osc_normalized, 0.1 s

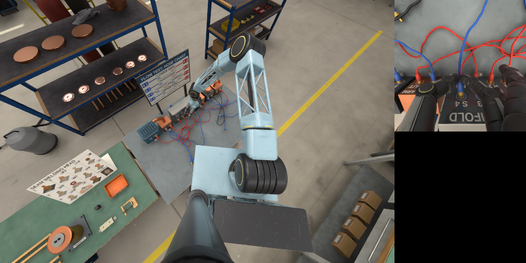R 648 289 127, 1 1 -100, -68 73 0, 0, tips 0 -13 176, 30 94 176, 0 8 178, -30 95 177. Base. Head 5 68. Camera -3 209 1182, 38 4 -92, 10 -100 0

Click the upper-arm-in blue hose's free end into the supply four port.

[0.000, 0.000, 0.000, 0.000, 0.000, 0.000, 1.00, 0.000, 0.000, 0.000, 0.000, 0.000, 0.000, 0.000, 0.000, 0.000, 0.000, 0.000, 0.000, 0.000, 0.000, 0.000, 0.000, 0.000]
